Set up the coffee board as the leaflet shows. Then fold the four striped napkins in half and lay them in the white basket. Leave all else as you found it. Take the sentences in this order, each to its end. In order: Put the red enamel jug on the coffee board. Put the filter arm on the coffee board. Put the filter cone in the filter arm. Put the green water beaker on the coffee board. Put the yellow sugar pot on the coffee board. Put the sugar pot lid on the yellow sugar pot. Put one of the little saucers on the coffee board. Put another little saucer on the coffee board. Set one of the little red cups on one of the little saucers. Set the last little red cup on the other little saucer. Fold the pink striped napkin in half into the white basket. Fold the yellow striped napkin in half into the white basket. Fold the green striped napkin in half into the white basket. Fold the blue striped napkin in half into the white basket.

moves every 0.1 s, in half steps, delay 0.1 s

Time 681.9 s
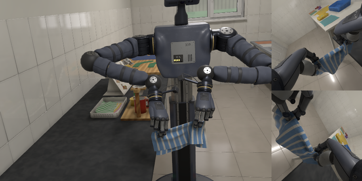C518 R515628499484599495527500404000t515544622i523556625m506556625r490543556l478542551e443555549 L555622503486599502514500599000t520453621i524440626m507445624r490457556l478458551e647582529

B461500500
B473500500
B486500500
B496500499
B501500495
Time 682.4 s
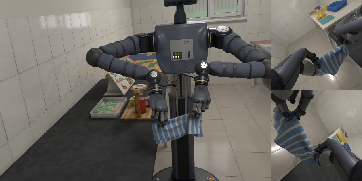C518 R516628518484598495527499404000t515544622i523556625m506556625r490543556l478542551e444555568 L557622522486599502514500599000t520453621i524440626m507445624r490457556l478458551e648582547

B501500488
B500500480
B500500474
R496498504 B500500469
L498500500 B500500463
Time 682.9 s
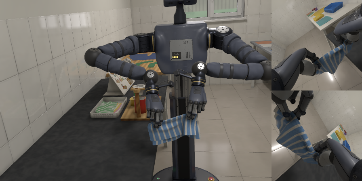C518 R510628519483599496522500402000t515544622i523556625m506556625r490543556l478542551e441555574 L551622521486599503519500598000t520453621i524440626m507445624r490457556l478458551e643582543

B500500458
B500500452
B500500447
B500500442
L499498502500502500500 B500500438
